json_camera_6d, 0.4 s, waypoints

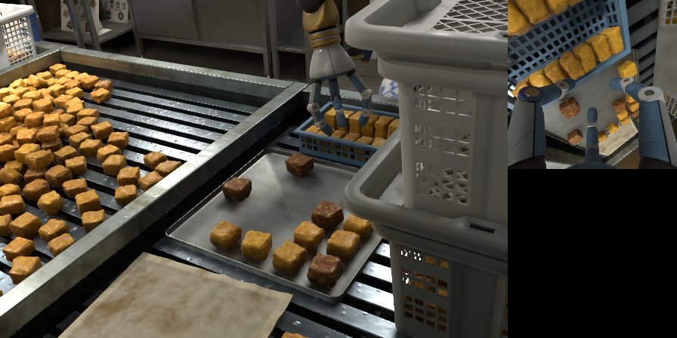R 175 -92 1084, 24 96 15, -6 17 -98, 59, tips 0 -37 146, 32 19 146, -33 19 147. Base. Camera 590, -10 -85 -51
{"arm": {"position": [0.175, -0.092, 1.084], "rotation": [0.968, -0.230, -0.102, -0.064, 0.167, -0.984], "gripper": 0.059, "thumb": [0.000, -0.037, 0.146], "index": [0.032, 0.019, 0.146], "middle": [-0.033, 0.019, 0.147]}, "base": [0.000, 0.000, 0.000]}

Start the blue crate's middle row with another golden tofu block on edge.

{"arm": {"position": [0.230, -0.008, 0.994], "rotation": [0.820, -0.533, -0.210, -0.075, 0.264, -0.962], "gripper": 0.059, "thumb": [0.000, -0.038, 0.146], "index": [0.033, 0.019, 0.146], "middle": [-0.033, 0.019, 0.147]}, "base": [0.000, 0.000, 0.000]}
